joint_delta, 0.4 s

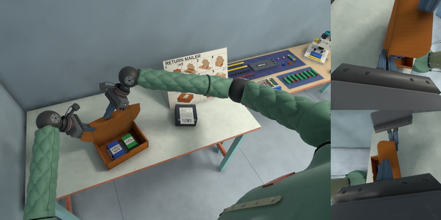R joints 55 21 -64 93 79 -68 -33, 764 154 258, -5 64 -77, 100 6 -2, 0. L joints 30 36 -29 92 80 -84 -60, 797 232 175, 1 -65 -76, -100 -5 2, 3. Torso joints 839. Base. Camera 174 268 1007, 50 -37 -78, -55 -83 4

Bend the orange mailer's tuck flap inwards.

R501562524508549483447540 L497503503502501501503531
